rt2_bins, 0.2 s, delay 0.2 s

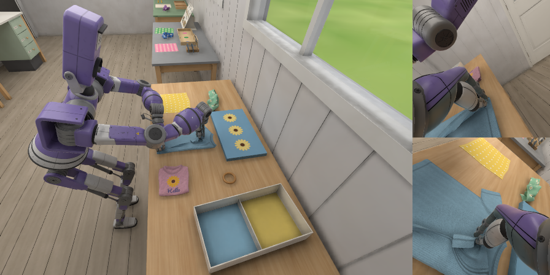R 618 -8 28, 0 -32 -95, 0 95 -32, 0, tips 15 41 125, 25 51 126, 3 49 125, -13 49 122. L 374 -70 26, 0 -31 -95, 0 95 -31, 0, tips 14 -41 124, 22 -52 126, 4 -52 125, -13 -49 122. Base. Camera 472 -837 841, 16 70 -70, 98 -19 4

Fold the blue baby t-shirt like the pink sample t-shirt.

0 128 130 128 141 128 127 157 128 126 128 128 131 128 128 129 128 129 129 128 128 129 129 142 128 128 153 128 131 128 128 125 128 128 126 127 129 127 127 128 128 128
